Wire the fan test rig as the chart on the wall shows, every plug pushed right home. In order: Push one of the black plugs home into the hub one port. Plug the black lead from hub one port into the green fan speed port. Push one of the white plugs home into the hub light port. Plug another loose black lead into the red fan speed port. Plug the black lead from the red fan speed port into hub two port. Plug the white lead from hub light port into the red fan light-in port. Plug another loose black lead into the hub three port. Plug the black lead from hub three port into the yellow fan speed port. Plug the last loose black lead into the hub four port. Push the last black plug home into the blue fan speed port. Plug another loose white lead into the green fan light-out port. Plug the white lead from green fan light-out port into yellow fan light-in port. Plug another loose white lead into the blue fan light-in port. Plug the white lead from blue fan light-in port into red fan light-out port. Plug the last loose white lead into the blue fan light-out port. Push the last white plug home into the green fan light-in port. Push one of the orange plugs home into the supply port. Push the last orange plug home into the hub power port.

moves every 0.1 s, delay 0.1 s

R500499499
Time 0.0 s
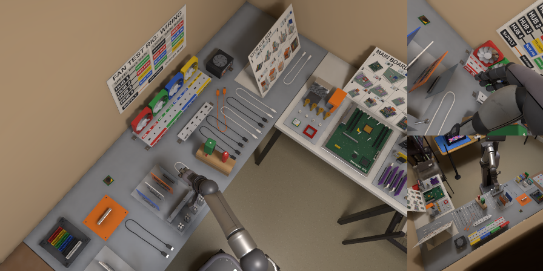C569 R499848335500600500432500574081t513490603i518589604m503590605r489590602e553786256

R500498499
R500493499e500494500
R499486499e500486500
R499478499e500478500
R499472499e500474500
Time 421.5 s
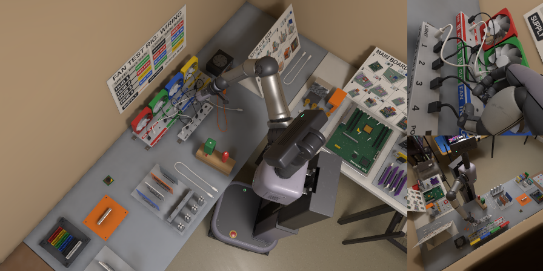C569 R515887448495600502405496470007t515525591i515553592m505536562r491534556e573782434

R545496509481467488500t500499500
R544496508482466487500
R543496508484466486500e481533504
R542498507485466484500
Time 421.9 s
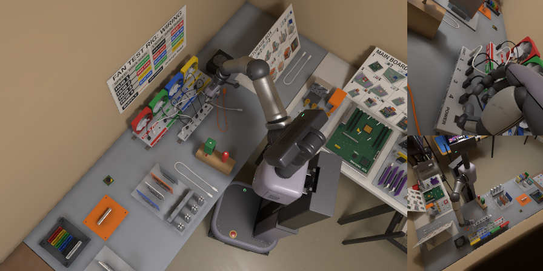C569 R529886450510598481422496438008t515525591i515554592m505536562r491534556e566788434

R541501507487467483500
R539509505488467482500
R536518504490467481500
R532527501492469482500
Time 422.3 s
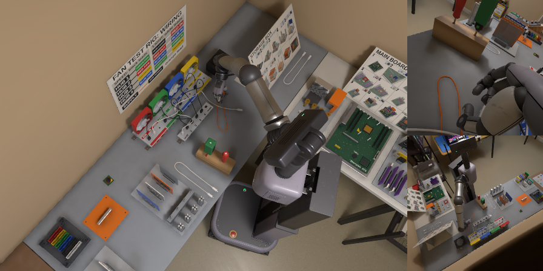C569 R544886452536590474450495414008t515524591i515554592m505536562r491534556e559800435

R528532500494472483500
R522532498496476486500
R517528498497481489500
R511519498498488493500
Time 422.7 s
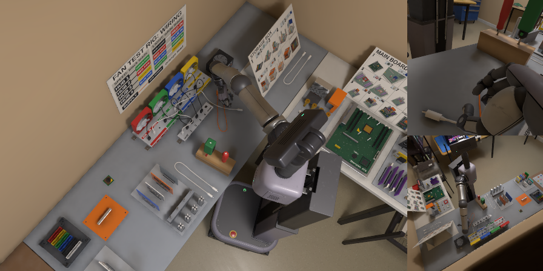C569 R555895453560578483480494402008t515524591i515554592m505536562r491534556e553817433

R506510498
hold
hold
hold
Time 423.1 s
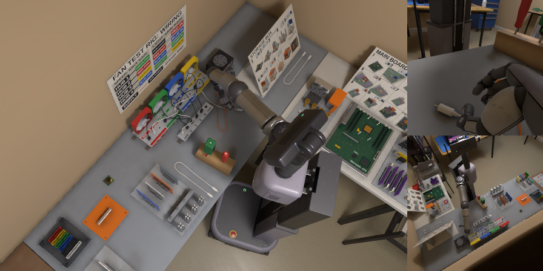C569 R558900453566574488490492401008t515524591i515554592m505536562r491534556e552824431

R505505499501500500500
R511512498
R518519497501500500500
R521523496
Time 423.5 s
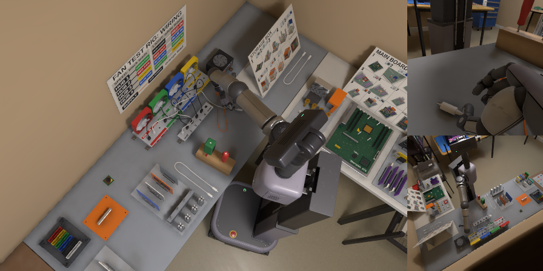C569 R560903452566574488490493401008t515524591i515554592m505536562r491534556e552825431

R520524496
R516521497
R511516498
R507511498
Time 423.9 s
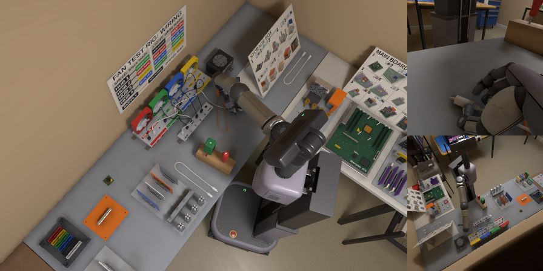C569 R566911451566574488490493401008t515524591i515554592m505536562r491534556e554829431

R504506499
R502502499
hold
Rt500504500i500495500
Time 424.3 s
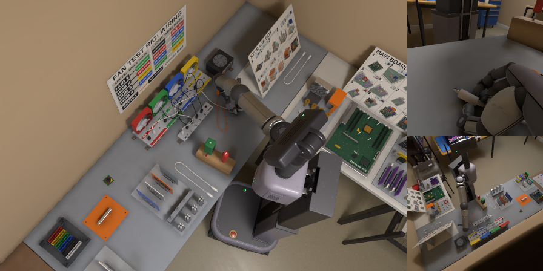C569 R567913451566574489490493401008t515524591i515554592m505536562r491534556e555832431

Rt500505500
Ri501495500
Ri501494500
Rt500503497i501493496r500500499
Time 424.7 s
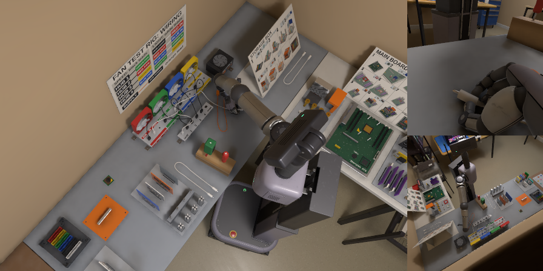C569 R567913451566574488490493401002t515528591i515550592m505536562r491534556e555832431

Rt502518488i504481486m500500498r500500498
Rt505529476i507474474m500500497
Rt506531474i508473472r500500498
Rm500500497r500500498
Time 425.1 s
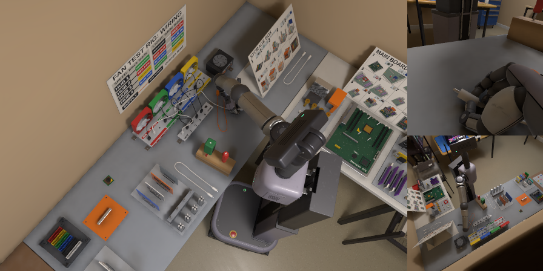C569 R567913451566574488490493401000t515530590i515548591m505536560r491534554e555832431

Ri508472472r500500498
Rt505529474i508470471m500500497r500500498
Rt505528474r500500498
hold
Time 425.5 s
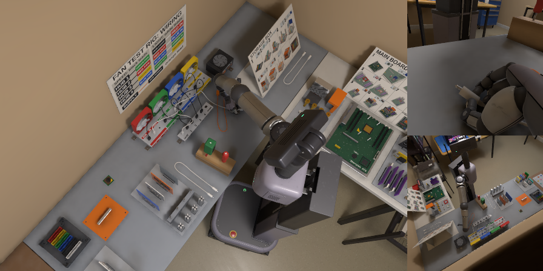C569 R567913451566574488491493401000t515532589i515550592m505536557r491535552e555832431

R501500499t506528473i509469470m500500497r500500498
R501501499
hold
Rm500501499r500501498
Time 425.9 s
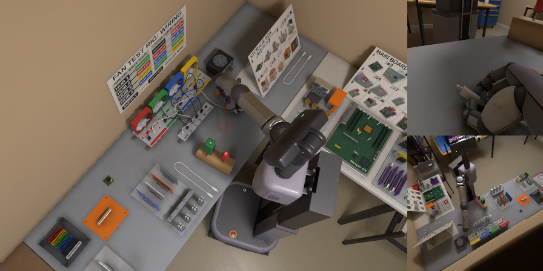C569 R567913451566574488490493401000t515533589i515550592m505536554r491535551e555832431

hold
hold
Rm500501499r500501498
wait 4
R500490500501501500500
R500477500501502501500e493472502
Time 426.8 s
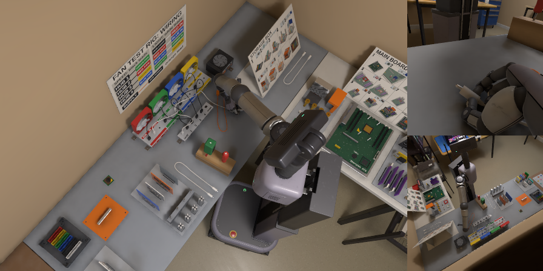C569 R567913451566575488491493401000t515533589i515551592m505538552r491537548e555832431

R499458500501504503500t505526475i508469471r501500499
R499443500501505504500t504524479i507471476m500500499r500500498
R498432500502506505500t503521483i506473480m500501498r500501498
R498427502503507506500t503517487i506476484e508427500
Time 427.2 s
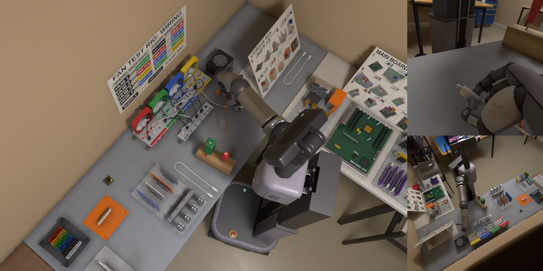C569 R566902452563576487487494401000t515533590i515550592m505538552r491537547e553818433

R493432505509511508500t504520485i506474482m501500500e512428494
R487443508517515511500t504523480i507473478m500499501
R482461510524517512500t505527476i508472475r500500501
R479479511528517511500t505529473i508471471
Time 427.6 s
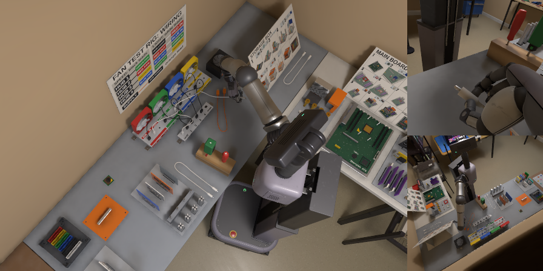C569 R564880454555583489477502403000t515531590i515548592m506538551r491537546e557794431

R478491513531516509500t506530471i509470469m500500501r500499501
R476497514533515507500t505527475i508472473
R474498514534514505500t504524480i507473478m500501499r500501498e486476471
R473499514535513502500t502520484i506475482m500501498r500501498
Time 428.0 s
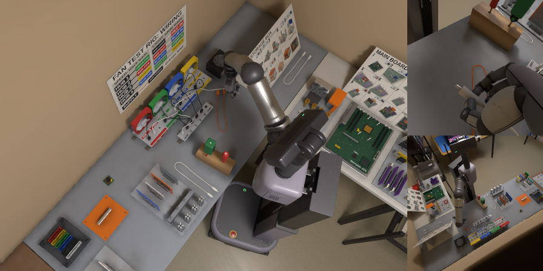C569 R557876459546588509457531415000t516533590i515550592m505538552r491536547e558779425

R472500514536511499500t502517488i505479486
R471501515536510497500m500499500
R466501519535510497500i505480487m500499501r500500501
R461501523532510500500
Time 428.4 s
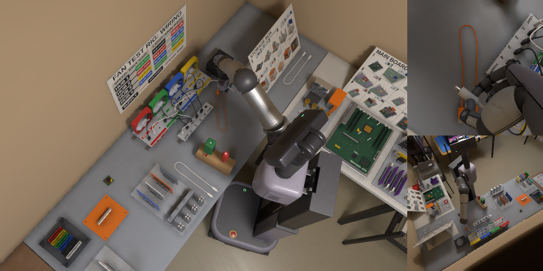C569 R548875465550578537448562441000t516531590i515549592m505539551r491537545e549775414

R460500525523511511500t501517489i504482488m500500501
R463499524514510522500t502519487i505481486
R468498523509510531500t502522484i505478483m500500501
R473497521508510535500t504524481i506476480
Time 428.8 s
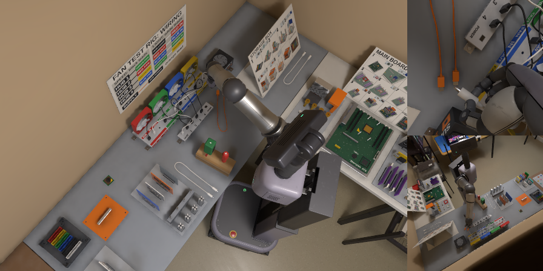C569 R535876474551568553437571468000t515530590i515548592m505538552r491537546e542779408

R474497519509511535500t504527478i507474477
R475498516511511534500t505529474i507472473
R475499516514513532500t506530470i509471469
R475501515517514530500t506530471e570527557
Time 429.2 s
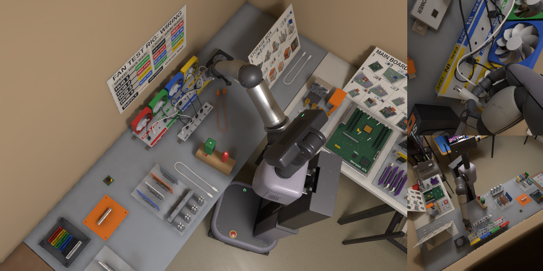C569 R526876482529578556412544485000t515531590i515548592m505538552r491537546e558774421

R475507515519516527500e560547553
R476514514521517525500t506528472e540561544
R481525512519516519500e514562529
R486534510516513513500e492554515
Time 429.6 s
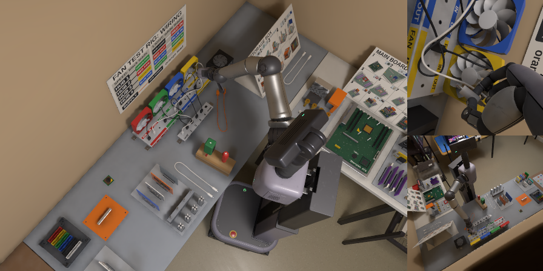C569 R517878488516571568401515507000t515534590i515551592m505538552r491537546e578786438

R492535505510508507500e482542506
R496531502506505503500
R499519499503502501500t505526475i509468471
Rt504523479i508470475m500500499
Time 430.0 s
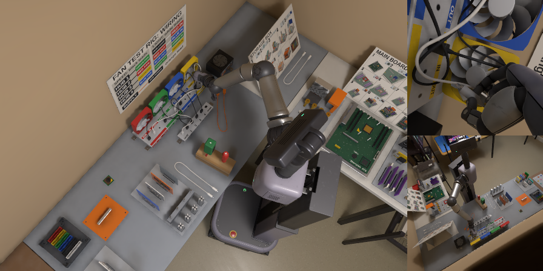C569 R513889491518562576402503521000t515534590i515551592m505538552r491537546e574801441

Rt503520483i506473480m500501498r500501498
Rt502517487i505476484
Rt502513491i505479489r500500499
Rt502515490i504480488m500499501
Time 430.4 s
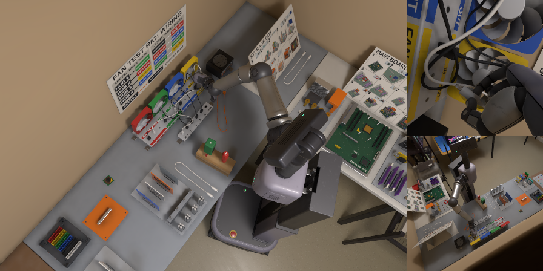C569 R513891491518561577402502521000t515532590i515550592m505539551r491537545e573803441

hold
Ri504481487r500500501
hold
hold
